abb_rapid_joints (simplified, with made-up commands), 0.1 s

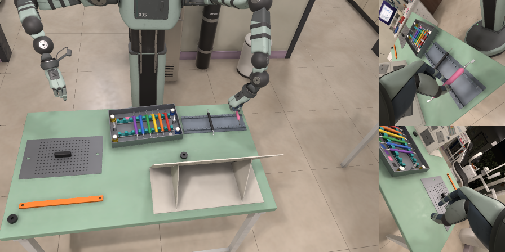R joints 158 102 26 120 60 10 -90, 413 -365 142, 0 0 -100, 94 33 0, 13, tips 12 21 104, 12 58 106, 5 37 62, -8 33 55. L joints 118 42 16 83 17 -42 -127, 481 351 86, 0 24 -97, -1 97 24, 2, tips 12 -28 104, 13 -47 106, 6 -37 55, -9 -35 49. Torso joints 832. Base. Camera 1337 -90 1048, -62 18 -77, 15 98 11
T_ROB_R: MoveAbsJ [157.6,102.3,25.5,120.0,60.2,10.3,-90.4], v10, fine, tool0;
T_ROB_R: g_MoveTo 13.3;
T_ROB_R: Set_thumb [12.4,21.3,104.4];
T_ROB_R: Set_index [12.4,57.8,105.7];
T_ROB_R: Set_middle [5.2,36.6,62.4];
T_ROB_R: Set_ring [-8.2,33.5,55.4];
T_ROB_L: MoveAbsJ [118.2,41.5,16.2,83.1,17.3,-42.0,-127.2], v10, fine, tool0;
T_ROB_L: g_MoveTo 1.9;
T_ROB_L: Set_thumb [12.2,-27.8,104.5];
T_ROB_L: Set_index [13.4,-47.4,105.7];
T_ROB_L: Set_middle [5.7,-37.2,54.5];
T_ROB_L: Set_ring [-8.5,-35.2,48.6];
Set_torso [832.4];
Set_base [0.0,0.0,0.0];

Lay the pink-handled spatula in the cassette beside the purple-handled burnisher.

T_ROB_R: MoveAbsJ [157.5,102.4,25.4,119.1,59.9,9.9,-91.2], v80, fine, tool0;
T_ROB_R: g_MoveTo 12.9;
T_ROB_R: Set_thumb [12.3,21.4,104.4];
T_ROB_R: Set_index [12.6,57.7,105.8];
T_ROB_R: Set_middle [5.1,36.7,62.6];
T_ROB_R: Set_ring [-8.1,33.5,54.7];
T_ROB_L: MoveAbsJ [118.3,41.1,16.5,83.4,17.4,-41.5,-126.8], v40, fine, tool0;
T_ROB_L: g_MoveTo 0.0;
T_ROB_L: Set_thumb [13.2,-36.0,102.3];
T_ROB_L: Set_index [14.6,-38.7,102.8];
T_ROB_L: Set_middle [5.7,-37.2,54.3];
T_ROB_L: Set_ring [-8.5,-35.2,48.5];
Set_base [6.8,-24.2,2.1];
